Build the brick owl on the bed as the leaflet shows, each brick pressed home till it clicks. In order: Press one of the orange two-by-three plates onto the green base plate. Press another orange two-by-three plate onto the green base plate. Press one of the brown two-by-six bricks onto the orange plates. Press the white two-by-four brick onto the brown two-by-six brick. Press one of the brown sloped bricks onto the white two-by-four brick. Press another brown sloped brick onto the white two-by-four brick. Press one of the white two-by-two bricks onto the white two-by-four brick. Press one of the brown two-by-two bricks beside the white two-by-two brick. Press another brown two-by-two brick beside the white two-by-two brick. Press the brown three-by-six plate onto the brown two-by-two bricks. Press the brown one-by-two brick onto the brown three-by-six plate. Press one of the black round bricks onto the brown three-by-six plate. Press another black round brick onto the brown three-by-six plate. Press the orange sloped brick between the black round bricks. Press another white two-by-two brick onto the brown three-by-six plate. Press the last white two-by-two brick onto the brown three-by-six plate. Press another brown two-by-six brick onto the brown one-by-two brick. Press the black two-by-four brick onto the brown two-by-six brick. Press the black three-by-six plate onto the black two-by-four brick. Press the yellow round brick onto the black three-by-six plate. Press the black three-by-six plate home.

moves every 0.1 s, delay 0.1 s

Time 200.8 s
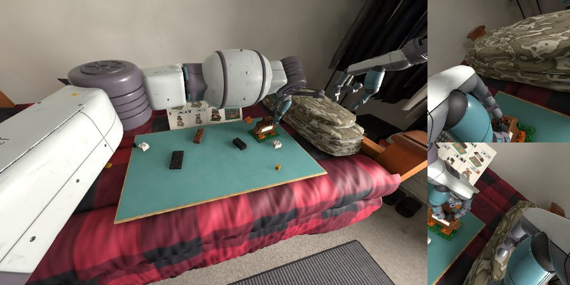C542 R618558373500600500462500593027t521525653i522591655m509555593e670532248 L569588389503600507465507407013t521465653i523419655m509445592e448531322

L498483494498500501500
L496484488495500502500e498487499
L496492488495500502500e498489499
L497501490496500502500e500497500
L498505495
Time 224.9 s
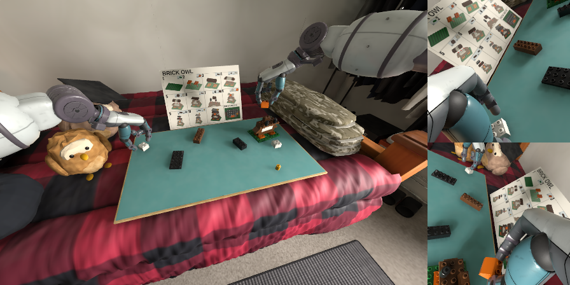C542 R556572402500600502402499520014t521533653i523580655m509555579e637515302 L422601362500600500447500415027t521475653i522409655m508446593e338537250

R506498488499482500500
R506500488499481499500
R505502488499481499500
R505505488498482499500
R505509489498482500500
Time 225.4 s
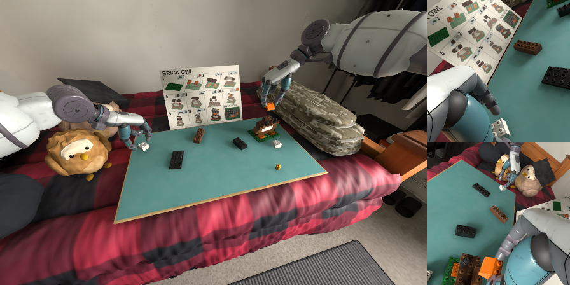C542 R559571396499600502401500486014t522533653i523580655m509555579e636517304 L422601362500600500447500415027t521475653i522409655m508446593e339537250

R505513490499484500500
R504516491499487499500
R503516494499492499500
R501513498500496500500
R500508499
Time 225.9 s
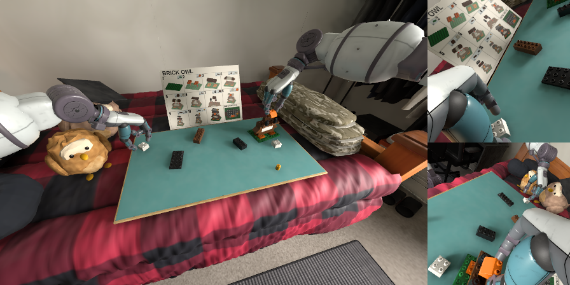C542 R561578391499600502407500464014t522533653i523580655m509555579e635520306 L422601362500600500447500415027t521475653i522409655m508446593e339537250

R500504499499500499500
R500501500499500499500
hold
hold
R499502498499499501500
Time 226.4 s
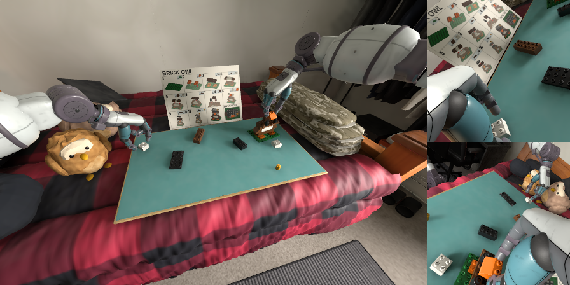C542 R561580391500600501407500463014t522533653i523580655m509555579e634521306 L422601362500600500447500415027t521475653i522409655m508446593e339537250

R498504497499498503500
R499506498
R500505499
R500505500
R500505500
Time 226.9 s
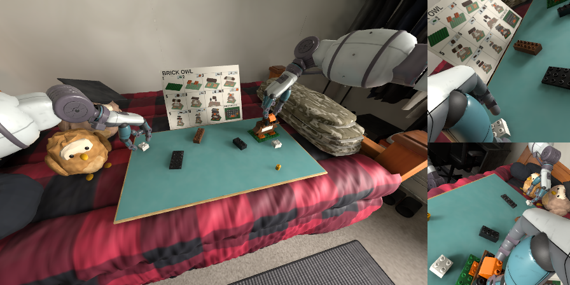C542 R560582390497600500408497461014t522533653i523580655m509555579e635522306 L422601362500600500447500415027t521475653i522409655m508446593e338537250

R499506500499500500500
R499508501
R500509501
R500508501
R500506500
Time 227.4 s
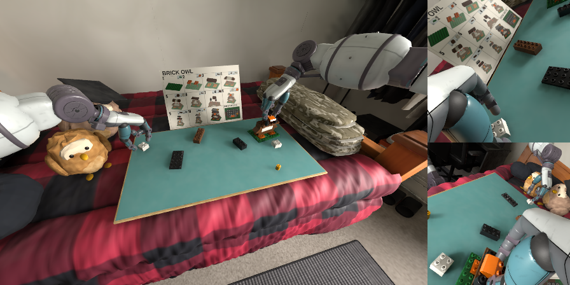C542 R560585391497600499408497461014t522533654i523580655m509555579e634523307 L422601362500600500447500415027t521475653i522409655m508446593e338537249

R499506500
hold
hold
R500500501
R500497501501500501500
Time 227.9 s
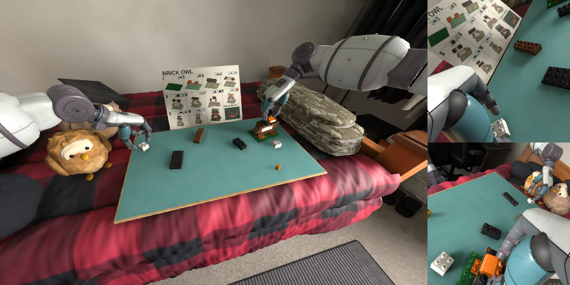C542 R560586391497600499408497461014t522533654i524579655m509555579e634523307 L422601362500600500447500415027t521475653i522409655m508446593e338537250

R500498499507500503500
R500499497513500505500t502509498i500493498
R502500495516500506500t502508498i500494498
R502501496517500507500t502509498i501493498
R501503496517500507500t502511498i501491498
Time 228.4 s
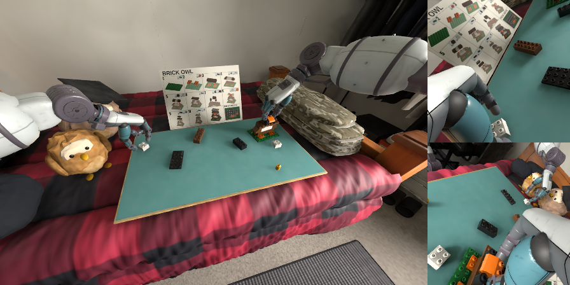C542 R560585390491598518408498461014t522533653i523580655m509555579e641524300 L422601362500600500447500415027t521475653i522409655m508446593e338537250

R501503496516500506500t502511497i501489497
R501503497510500504500t502513497i502488497e514510483
R500503499
R500505501t502512497
R500506501
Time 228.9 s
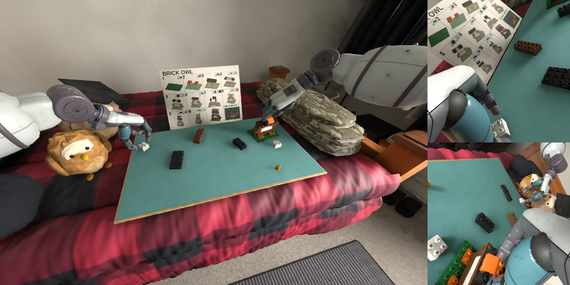C542 R560586390484592536408499461014t522533653i523580655m509555579e650529290 L422601362500600500447500415027t521475653i522409655m508446593e338537250

R500505500
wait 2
R500500500
R500497500
R500498500501500501500
R499501501502500502500t502509498i501493498
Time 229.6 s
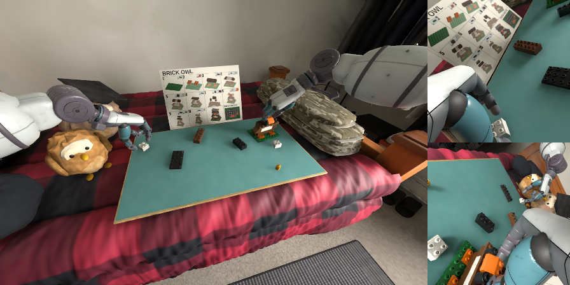C542 R560586390484592536408499461014t522533653i523580655m509555579e650528290 L422601362500600500447500415027t521475653i522409655m508446593e338537250

R500503500t501506499i500496499
R500503500i500495499m500500501
R499505501t501508499i500493499
R499506501t502509498i501492498
Rt502511498i501491498
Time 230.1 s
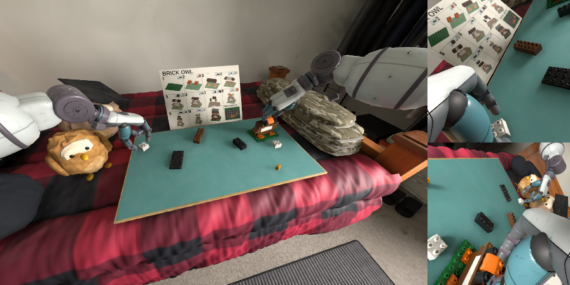C542 R560586390482591537408498461015t522533653i523580655m509555579e650529289 L422601362500600500447500415027t521475653i522409655m508446593e338537250

Rt502512498i502490498m500500499
Rt502513497i502489497
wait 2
R500500500
R500497500
R500497499
R500498499501500501500t501509498i501492498m500501500
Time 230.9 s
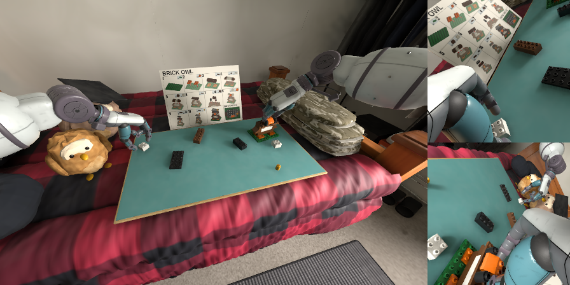C542 R560586390482591537408498461014t522533653i523580655m509555579e650529289 L422601362500600500447500415027t521475653i522409655m508446593e338537250

R500500499t500507499i500494499
R500502499
R500504500
R500505500t502508498
Rt502509498i501491498
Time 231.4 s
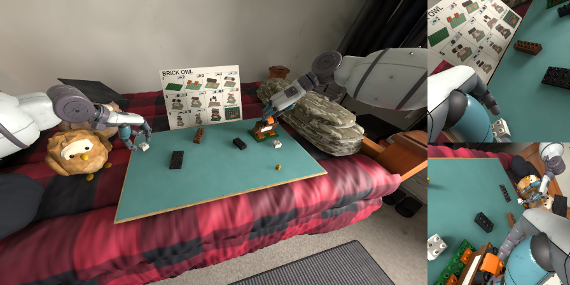C542 R560586390482591538408498461015t521533653i523581655m509556579e651529289 L422601362500600500447500415027t521475653i522409655m508446593e338537250

Rt502510498i501490498
Rt502511498i501489498
Rt502512497i502488497
hold
R500500500
R500497499
R501497498505500503500
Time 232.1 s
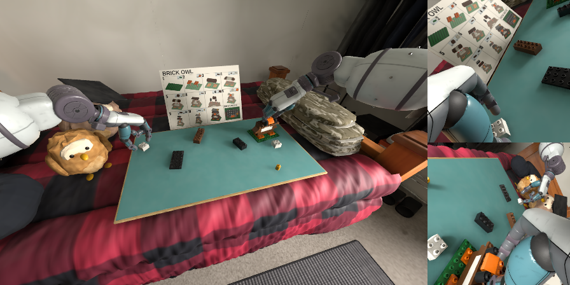C542 R560586390482591538408498461014t522533653i523580655m509556579e651529289 L422601362500600500447500415027t521475653i522409655m508446593e339537250

R502499497509501506500t501508499i501492498
R503501497507501505500t501507499i500493498
R502502499t502509498i501492498
R500505501501500501500t502508498i501493498
R500506501t502506499i501494499m500499501
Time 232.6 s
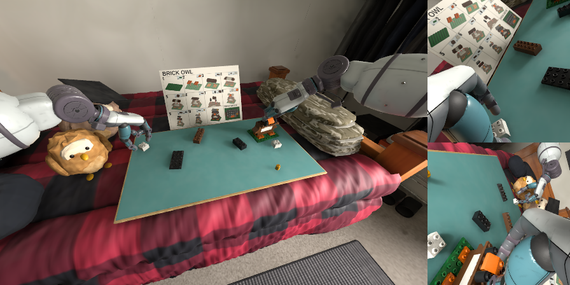C542 R560586389477586546408496461014t522533653i523581655m509556579e654531284 L422601362500600500447500415027t521475653i522409655m508446593e338537250

Rt502507499i501493499
R500504501t502508498i501492498
Rt502509498i501490497
R499504500t503510498i502489497m500501499
R500503499t503512498i502488497
R501503498
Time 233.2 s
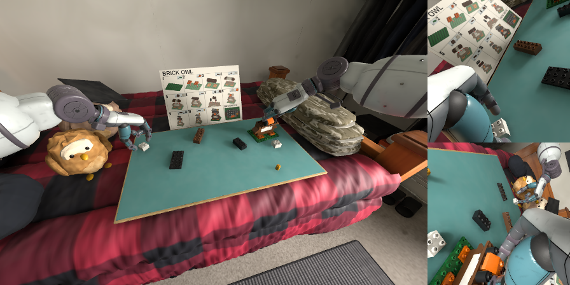C542 R560586390476585546408496461014t521533653i523580655m509555579e654531284 L422601362500600500447500415027t521475653i522409655m508446593e339537250

hold
R502503499
R502504501
hold
R500504501
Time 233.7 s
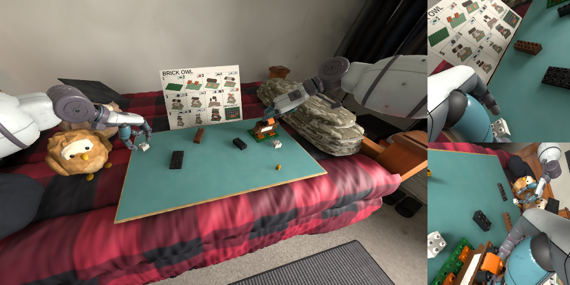C542 R561586389476585547408496461014t521534653i523581655m509556579e655531283 L422601362500600500447500415027t521475653i522409655m508446593e339537250

R500503500
hold
hold
R500502500t502509498i501491498
R500500500t501503499i501497499
Rt500499500i500501500
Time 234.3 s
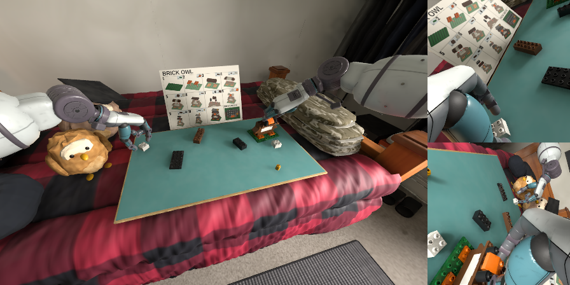C542 R560586389476585546408496461014t521534653i523581655m509556579e655531284 L422601362500600500447500415027t521475653i522409655m508446593e339537250

hold
R500499500t500499500i500501500
R500498500t500499500i500501500
R501494500t500497500i499503500
R501490500498500499500t501493500i499507500m500499504
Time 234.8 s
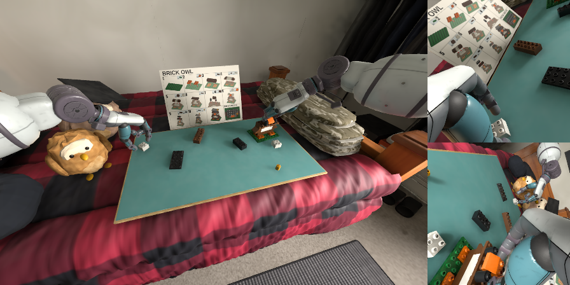C542 R560586389476585546408496461017t521532653i523583655m509556579e654531283 L422601362500600500447500415027t521475653i522409655m508446593e339537250

R503487502493500496500m500498508
R505487504489499494500t500497500m500498509
R506491506486499493500i500501500m500499509
R506495506485500492500t500501500m499500506e481492524
R506497505485500492500t500501500i500499500m499501504
